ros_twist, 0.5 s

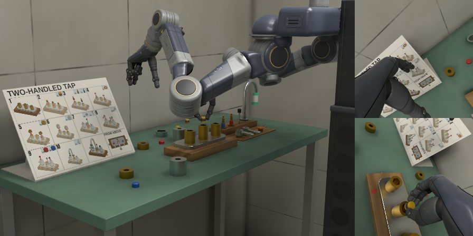R 398 125 130, 0 0 -100, 70 72 0, 11, tips 15 34 124, 23 60 125, 6 59 125, -10 42 56, -22 41 51. L 488 336 266, 0 0 -100, -100 0 0, 96, tips 15 12 123, 24 -105 124, 6 -106 125, -10 -40 66, -21 -39 60. Base. Camera -680 1492 487, 65 -73 -20, -75 -66 0

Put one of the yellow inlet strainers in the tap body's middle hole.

right_twist: {linear: {x: 0.000, y: -0.005, z: -0.026}, angular: {x: -0.01, y: -0.04, z: 0.00}}
right_gripper: {position: 0.000}
right_thumb: {thumb_x: -0.002, thumb_y: -0.002, thumb_z: 0.000}
right_index: {index_x: 0.000, index_y: 0.000, index_z: 0.000}
right_middle: {middle_x: 0.000, middle_y: 0.000, middle_z: 0.000}
right_ring: {ring_x: 0.000, ring_y: 0.000, ring_z: 0.000}
right_little: {little_x: 0.000, little_y: 0.000, little_z: 0.000}
left_twist: {linear: {x: 0.000, y: 0.000, z: 0.000}, angular: {x: 0.00, y: 0.00, z: 0.00}}
left_gripper: {position: 0.096}
left_thumb: {thumb_x: 0.000, thumb_y: 0.000, thumb_z: 0.000}
left_index: {index_x: 0.000, index_y: 0.000, index_z: 0.000}
left_middle: {middle_x: 0.000, middle_y: 0.000, middle_z: 0.000}
left_ring: {ring_x: 0.000, ring_y: 0.000, ring_z: 0.000}
left_little: {little_x: 0.000, little_y: 0.000, little_z: 0.000}
cmd_vel: {linear: {x: 0.000, y: 0.000}, angular: {z: 0.000}}
